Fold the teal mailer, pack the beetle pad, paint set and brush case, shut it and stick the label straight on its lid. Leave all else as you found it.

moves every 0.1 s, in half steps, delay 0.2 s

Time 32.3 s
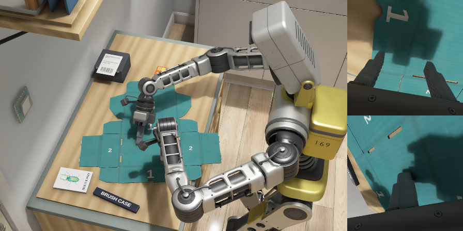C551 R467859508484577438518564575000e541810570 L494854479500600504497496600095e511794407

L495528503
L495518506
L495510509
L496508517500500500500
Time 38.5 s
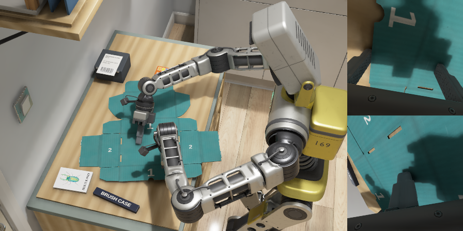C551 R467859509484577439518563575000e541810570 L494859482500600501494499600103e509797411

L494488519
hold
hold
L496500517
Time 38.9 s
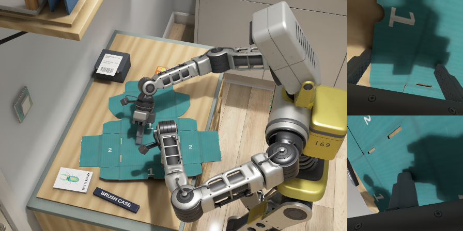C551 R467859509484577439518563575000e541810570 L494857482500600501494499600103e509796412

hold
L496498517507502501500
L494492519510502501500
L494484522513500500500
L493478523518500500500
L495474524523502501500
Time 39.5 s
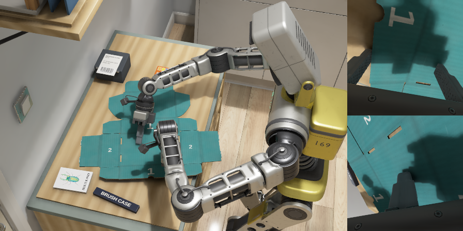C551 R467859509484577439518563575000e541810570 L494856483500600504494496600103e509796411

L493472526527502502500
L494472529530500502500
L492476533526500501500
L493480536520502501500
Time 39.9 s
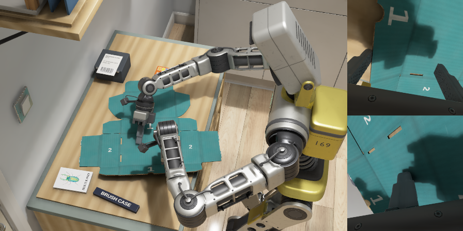C551 R467859509484577439518563575000e541810570 L494850485499598518494482598102e512795405

L492486540504500501500
L493490542489500498461
L494498540477500496500
L494508532473500498460e471486573
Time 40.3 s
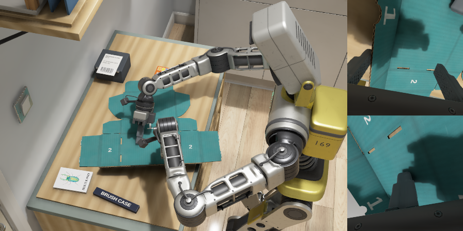C551 R467859509484577439518564575000e541810570 L494846492499598519495480598097e509794411

L493518526480500499465e480492560
L494522522490500499467e489500541
L494522522
L495520515
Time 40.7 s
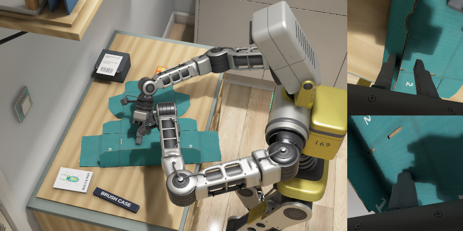C551 R467859509484577439518564575000e541810570 L494848497500600504495496600025e505793423

L497506492
L498492469
L499496452
L500506448
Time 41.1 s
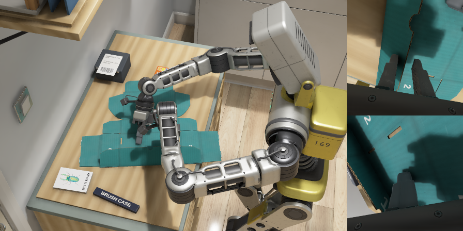C551 R467859509484577439518564575000e541810570 L494848494499600505495495600024e505793422

L499510465
hold
L494504500498500499500
hold
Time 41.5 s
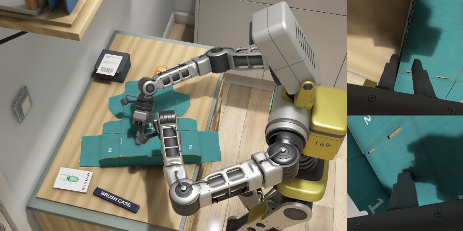C551 R467859509484577439518564575000e541810570 L494849488499600505495495600024e507793414

hold
R500520503 L495510493496500499494
R500500506 L496518486491500498500
R500496506 L498514490493500499493
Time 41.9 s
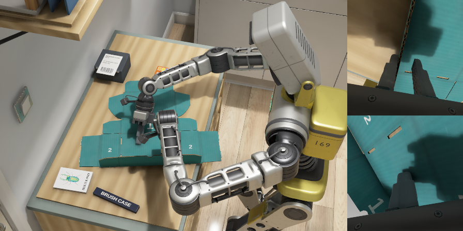C551 R467859509484578439518563575000e541810570 L494850487500600503495497600018e507793415

R499496504
L500502500500500500496
R500500500 L500502500
L500502500500500500497
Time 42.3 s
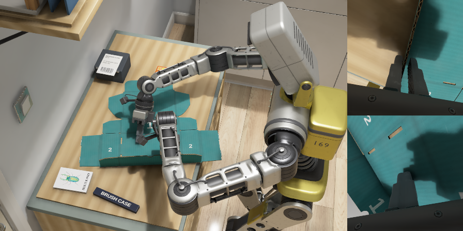C551 R467858510485579440519562577000e541809571 L494851486500600500495500600005e507793415

hold
hold
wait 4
L503500500
L506500500
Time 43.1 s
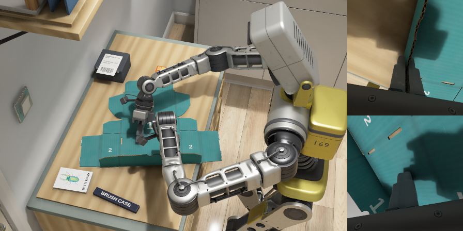C551 R467858510485579441519561577000e541809571 L494851486500600500495500600003e507793415

hold
hold
hold
R500470500
R502438501498500499540 L498502499500502500500
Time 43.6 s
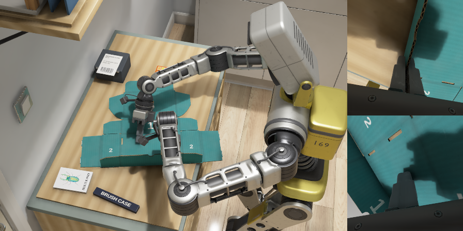C551 R467858510485579441519561577000e541809571 L494851486500600500494500600003e507793415

R513412509494500500540 L497500492500508500500
R531406522490500502540e519470564 L493500481500518500500
R557426541482500506537 L488500465498532499500
R581458557475500505500 L481500455497542500500
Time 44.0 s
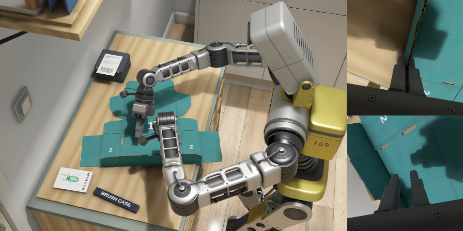C551 R469844511484577438519563575042e543804579 L494851485500600501499499600003e508793413

R594482565469500505500 L477500456500548500500
R596490567468498507500 L473500464500548500500
R597496568469498508500 L474500472499548502500e505488488
R596496570469500505500 L474500481499548502500
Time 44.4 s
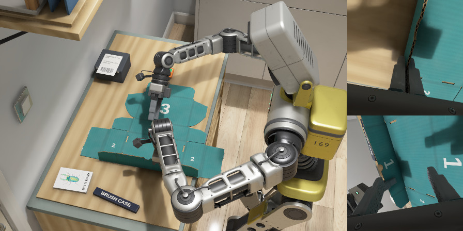C551 R486835523480564426515577562070e563810600 L489851476501600501530499595003e510792407

R596496570469500505500 L474500491499550502500
R596496570468498507500 L473500498500550500500
R596496570469498508500e622488539 L472500508500548500500
R596496570469500508500e617470533 L473500516500548500500
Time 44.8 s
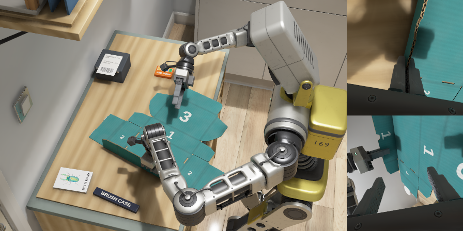C551 R507834537478545414511589544070e590813612 L484851473501600500562499579003e510791407

R596496570468500507500 L475500526499548502500
R591496569469500505500 L478500531500546503500
R569496555476500506500 L484502528500536503500
R545498536485500505500 L489502522500524500500
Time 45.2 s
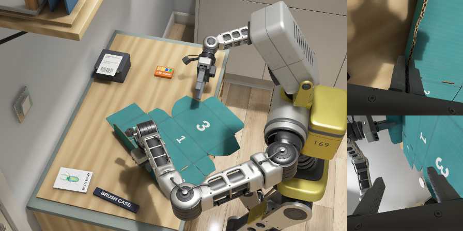C551 R530833553475521405505598520070e613805617 L478851478501600500587499549003e508791413

R535502527489500504500 L491502519500518500500
R533502526489498501500e524490500 L493500520502518501500
R536502526489498501500e529508494 L493500520502518501500
R534510524490500502500e530518489 L491500529502524501500
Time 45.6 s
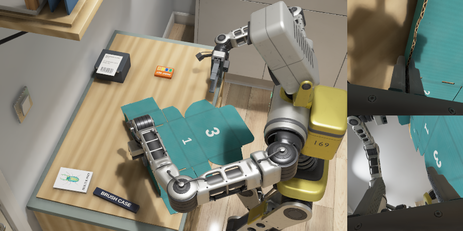C551 R538832559475512404502599512070e619799618 L476851482501600500593499536003e506791418

R529524522490500502500e526524488 L486500546499534502500
R521526515493500502500e513524491 L486500565500542503500
R511516509 L490500573502544501500
L493500573502542501500
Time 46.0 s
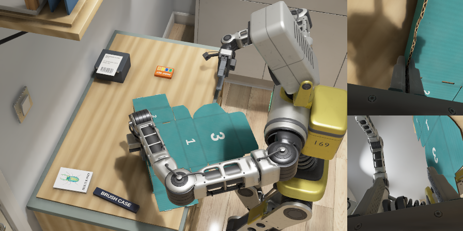C551 R545835563475504403501600504070e625804615 L474851490501600500599499515003e504791427

L494500574502540501500
L495500567502534501500e498496567
L497500550502524501500e501494548
L498500527502514501500
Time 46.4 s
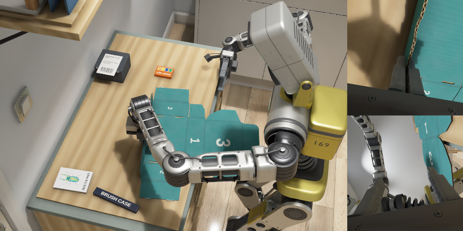C551 R546836564475504403500600504070e625804615 L473851506501600499599499484003e503791443

L498500511
hold
hold
hold
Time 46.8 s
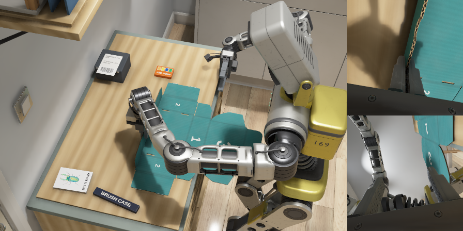C551 R546836564475504403500600504070e625804615 L473851511501600500597499475003e503791447

hold
hold
L500498500
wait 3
R509520492501506498500e512506495 L500500500500500500540
R519542484504512498500e528510489 L502500501502500501540
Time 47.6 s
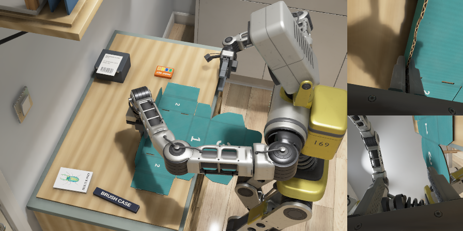C551 R546836564475504403500600504070e625804615 L473851511501600500597499475003e503791447

R527562478507516501500e544524480 L511502509502500504540
R531572474509520502500e559540466 L521504515502500504540
R534578473508522499500e571556448 L530516518502500504540
R532576475508522499500e572560435 L532530515502500504540
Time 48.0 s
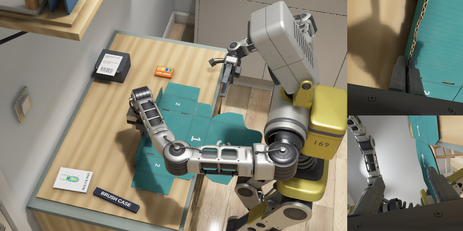C551 R550846560466507406501600507070e634809611 L474851512499600500597501475026e503791446

R527564478508518499500e558550439 L526534507502500501540
R519546484507512501500e542534452 L516530500500500500530
R509524492503506500500e522518474 L508532497
R504508498501502498500e507506492 L501530498
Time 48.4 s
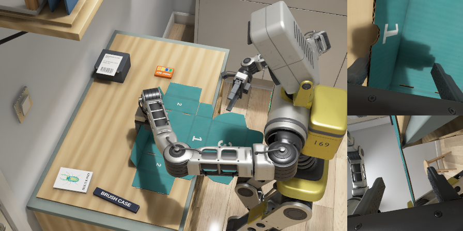C551 R556861555453513413503599513070e646820598 L480857515497600501597503475105e504794446

L500518500
hold
hold
hold
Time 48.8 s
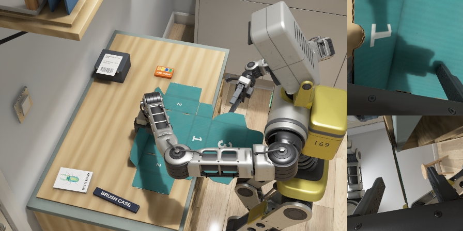C551 R557863555451514414503599514070e647821597 L480860514498600501597502475110e504795446

R494500476
R489500448
R487500433
R488500429500502500500
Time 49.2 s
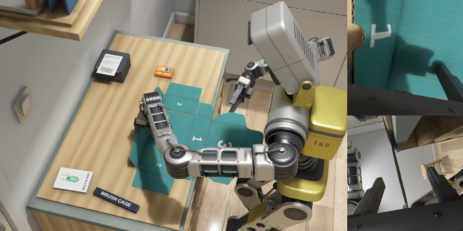C551 R556863551452514414503599514070e646822596 L480860514499600501597501475110e504795446

R486500427e494518489
R488498431500500497500e488516495
R494494458496500480500e483498514
R499486486490500462500e477472539
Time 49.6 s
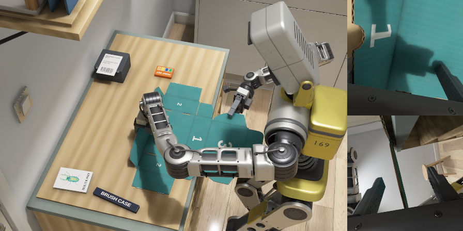C551 R553863534451514414504599514070e645826593 L480860514499600501597501475110e504795446

R490460502487500444500
R478434507484500433490
R462428510483500427500
R450430512482500426482
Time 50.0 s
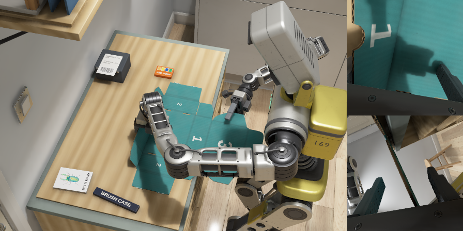C551 R551857532456521413534594506068e636816606 L480860514499600501597502475110e504795446

R436440516478506428500
R426456518472514431483
R418476519473518434500
R415498519475516434490 L500514500
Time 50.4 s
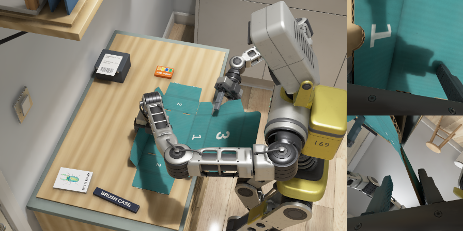C551 R541843535467527409577564492029e621812613 L480860514499600501597501475110e504795446

R422516520480512435500
R436530516483506437497
R455530512488504453500
R474522506494502474500
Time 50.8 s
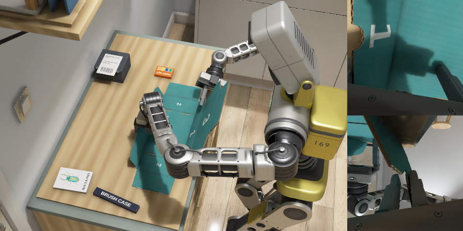C551 R524844540473525407596513476014e607820611 L480860514498600501597502475110e504795446

R487512502499502489500
hold
R496504502
hold
